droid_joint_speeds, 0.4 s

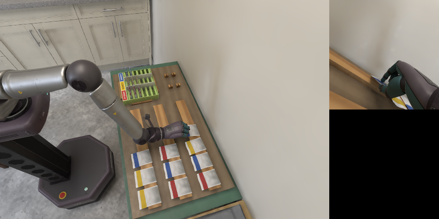R joints 16 78 -9 76 -20 -59 17, 751 -174 56, 70 -1 -72, 72 -2 70, 0, tips 15 36 123, 16 55 124, 7 44 73, -10 40 64, -21 39 58. Torso joints 710. Base. Camera 519 -515 808, 18 54 -82, 96 -26 3

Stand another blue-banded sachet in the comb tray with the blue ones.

[-0.08, -0.18, -0.05, 0.13, 0.03, 0.11, 0.04, 1.00, 0.000, 0.003, 0.000, 0.000, 0.000, 0.000, 0.000, 0.000, -0.006, 0.000, 0.000, -0.008, 0.001, 0.003, -0.006, 0.000, 0.000, 0.000, 0.000]
